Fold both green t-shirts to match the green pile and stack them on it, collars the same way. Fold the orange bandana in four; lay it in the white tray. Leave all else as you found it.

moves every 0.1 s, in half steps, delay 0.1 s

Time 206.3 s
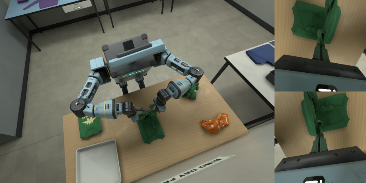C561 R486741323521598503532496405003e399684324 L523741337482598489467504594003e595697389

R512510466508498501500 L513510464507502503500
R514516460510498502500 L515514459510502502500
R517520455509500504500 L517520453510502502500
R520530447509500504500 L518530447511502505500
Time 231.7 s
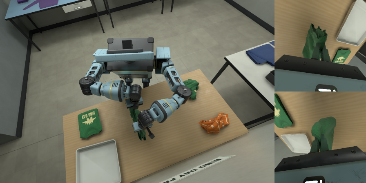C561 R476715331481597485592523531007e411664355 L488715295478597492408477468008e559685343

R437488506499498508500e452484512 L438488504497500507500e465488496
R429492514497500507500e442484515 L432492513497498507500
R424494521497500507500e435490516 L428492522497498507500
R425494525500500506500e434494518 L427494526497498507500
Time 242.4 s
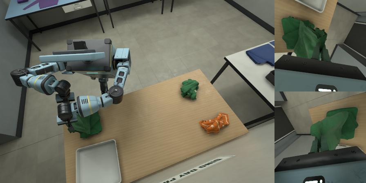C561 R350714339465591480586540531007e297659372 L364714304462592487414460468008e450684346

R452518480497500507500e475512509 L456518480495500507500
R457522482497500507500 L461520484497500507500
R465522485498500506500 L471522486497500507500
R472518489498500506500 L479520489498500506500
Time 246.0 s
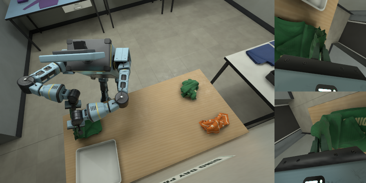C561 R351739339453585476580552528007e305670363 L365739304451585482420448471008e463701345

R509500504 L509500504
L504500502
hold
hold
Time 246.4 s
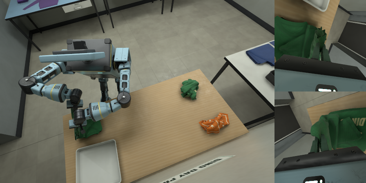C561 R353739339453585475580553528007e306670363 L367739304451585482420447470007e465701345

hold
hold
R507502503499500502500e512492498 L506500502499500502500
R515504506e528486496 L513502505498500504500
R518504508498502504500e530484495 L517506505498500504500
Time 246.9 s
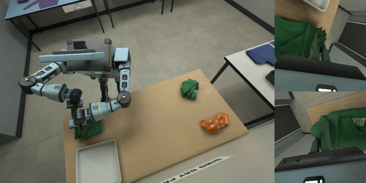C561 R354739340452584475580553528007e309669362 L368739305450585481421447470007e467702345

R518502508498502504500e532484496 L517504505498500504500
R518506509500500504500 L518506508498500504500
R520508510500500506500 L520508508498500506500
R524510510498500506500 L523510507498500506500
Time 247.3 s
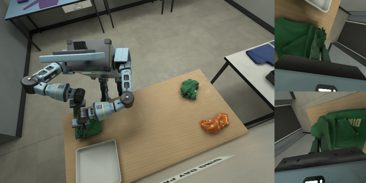C561 R358740341450583474578556527007e315667361 L372740306448583480422444471007e473704346

R527512509498500506500 L525512508498500506500
R528514511498500506500 L526512511498500506500
R529516514498500506500e554492494 L526514511498500506500
R530516512497500507500e559482498 L528518510497500507500
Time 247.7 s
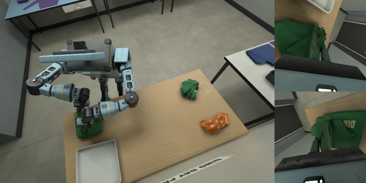C561 R364743344446580473576560526007e325667359 L377743308444580479425440472007e481707348

R530518512497502507500e560496497 L530520510497500507500
R530524512499502508500e552508494 L530524510497500507500
R528526511499500508500e552516494 L528526510496500509500
R526528511496500509500e552522494 L527528509496500509500
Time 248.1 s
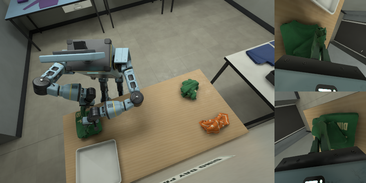C561 R371748346441576471572565524007e337668358 L384748311439576477429435474007e490712352

R526528511496500509500 L526528511496500509500
R524528510497500507500 L525528508497500507500
R520528510497500507500 L523530507499500508500
R518526508498500506500 L519526506497500507500
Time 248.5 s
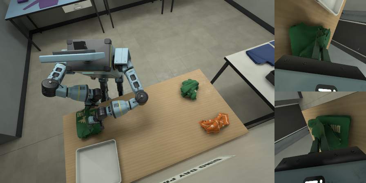C561 R376754348437571470568570523007e348674357 L389754313435572476433431475007e498718356

R518524508498500504500 L517524507498500506500
R515522506498500504500 L516522504498500504500
R513522505500500504500e518534494 L514522504498500504500
R511520505500500504500e511536494 L511520505
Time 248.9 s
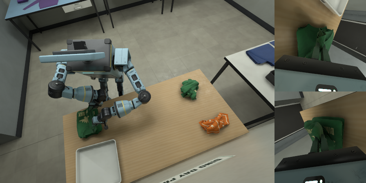C561 R380759350435569468566572522007e353679357 L393759314432569475435427476007e502721359

R509518504e509532495 L509518504499500502500e512506507
R507516505498500504500e510526498 L509516504498500504500e511504509
R507512503 L508510501
R506510502 L506510500
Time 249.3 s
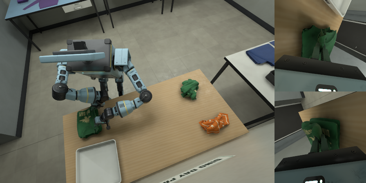C561 R382763350433567468564574521007e355685356 L395763315431567474437426477007e504722361

hold
hold
hold
L500500500
hold
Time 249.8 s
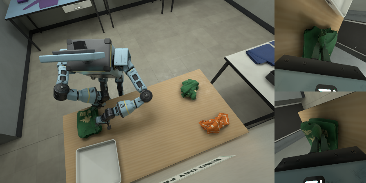C561 R382764351433567468564574521007e356685356 L395764315431567474437426477007e504722361

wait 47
R502504501499502502500 L504504500499500502500
R504506502e501518498 L508506501498500504500
R504508502498500504500e497526497 L510508502498500504500
R504508502e499524497 L509508499
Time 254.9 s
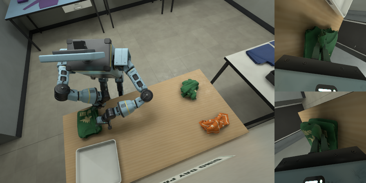C561 R383765351432566468563575520007e356688356 L397764315429566474438425477007e506723363

R504508502498500504500e503516499 L509510499499500502500
R504506502 L510506502498500504500
hold
L503500499
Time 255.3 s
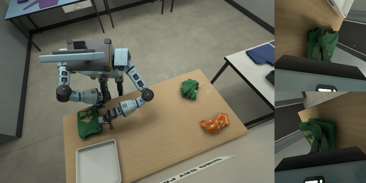C561 R384766351431564467562576520007e357691356 L398766316428564473439424478007e507724364

hold
hold
hold
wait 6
R500500500501500503504 L500500500500500500510
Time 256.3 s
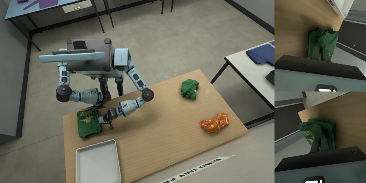C561 R384766351431564467562576520007e357691356 L398766316428564474439424478007e507724364

L500500500500500500504
R499502502500500500513 L500498500500500500510
L500498500
R500500500
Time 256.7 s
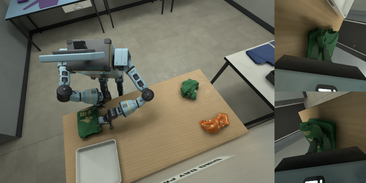C561 R383766351430564467561577520025e357691356 L398766315428564474439424478022e507724364

hold
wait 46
R502500501500500500508 L502500501500500500508
R507498503502500496500 L507498503501500498500
R516496504502500494500 L515498506502500494500
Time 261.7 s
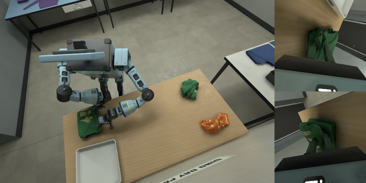C561 R384766351431564468561576520032e357691356 L399766316428565474439424478032e508724365

R530496510504500491500e503518499 L530496510504500491500
R546494515505500487500e501528498 L543494516505500487500
R548492515505500483500e500516500 L549492518505500483500
R545486512506500481500e504496502 L546486515506500481500
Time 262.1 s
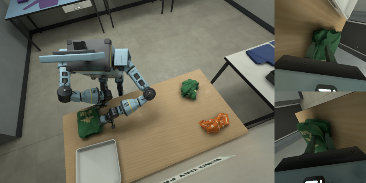C561 R391765353436571470567570523033e358695356 L406765318434571476433430475033e513719366

R536482508510500476500e490474498 L535482510510500476500
R527474503512498470503e472462495 L526474504512500470503
R520464498512498466500e451460493 L522462500512500466500
R516460498511498468500e445474492 L520460499512500466500
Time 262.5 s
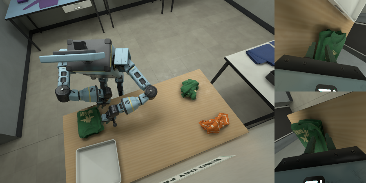C561 R399760355452584475580554528036e352688355 L414760320449584481421446471036e511711363

R513460495510500470500 L519462495510500470500
R510464491511500474504 L520464493511500474504
R506464490510498476500 L520464489510500476500
R506466492509498478500 L520466484507500477500
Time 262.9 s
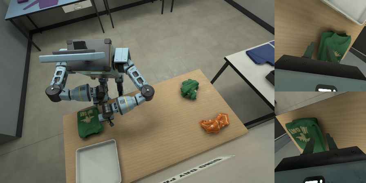C561 R402751353474595483590530532040e341685354 L419751319471595489411469467040e505703357

R504468491506500481500 L516470483507500479500
R504472491505500483500 L514472482507500483500
R502476490506500485500 L513474484506500485500
R501478492505500487503 L513478484504500484503
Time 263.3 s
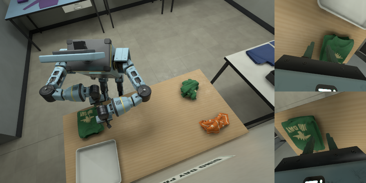C561 R402744351487598488593517534040e333684354 L422744315484599494407483466040e500697354

R499478491505500489500 L511480485504500486500
R499482493505500489500 L510482487504500491500
R500490496 L506488492502500494500
hold
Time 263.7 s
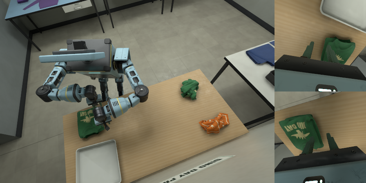C561 R402740350494599490594509534043e329685354 L424741313491600497406491466043e496694352

hold
hold
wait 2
B500501500
B499503501
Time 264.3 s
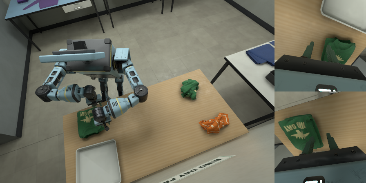C561 R402740350494599490594509534043e329685354 L424740313492600497406491466043e496694352

B498505502
B498508503
B498510503
B497512504
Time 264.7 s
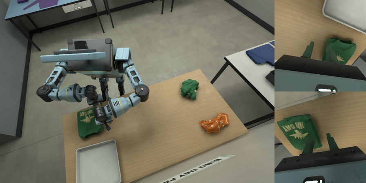C561 R405740350494599490593509535043e333685354 L427740313492600497407491465043e500694354

B497513505
B496515506
B496518506
B495520507
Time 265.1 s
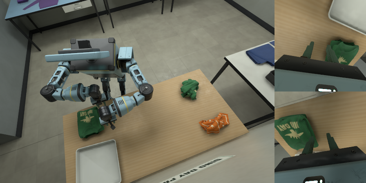C561 R413741352494599490593509536043e341685354 L436740315492600497407491464043e508694357

B494522507
B494523508
B494525509
B493527509
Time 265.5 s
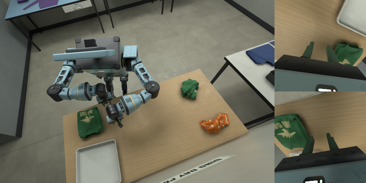C561 R425740354495599490592509538043e354685355 L449740318492600496408491462043e521694361

B493528509
B493529510
B492531511
B492533512
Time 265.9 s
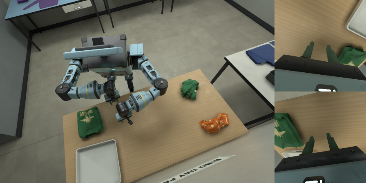C561 R441740357495599490591509541043e370685356 L466740322492600496409491459043e536694368

B491533512
B491534512
B491536512
B491537513
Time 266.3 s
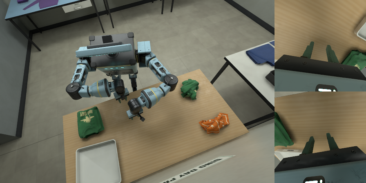C561 R459740362495599490589509544043e389685358 L485740327492600496411491456043e555694376

B490537513
B490538513
B490539513
B490539514
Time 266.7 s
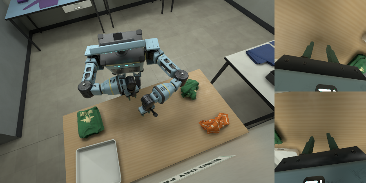C561 R480740368496599490587509548043e409685361 L507740334493600496413491452043e575694385

B490540514
B490540514
B490540514
B490540514
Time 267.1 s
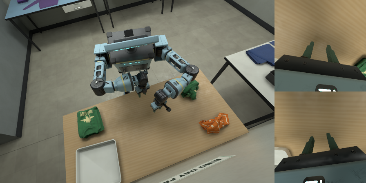C561 R504741375496599489585509552043e431685365 L533740343493600495415491448043e595694397

B490540514
B489540514
B489540513
L499500502 B490539513
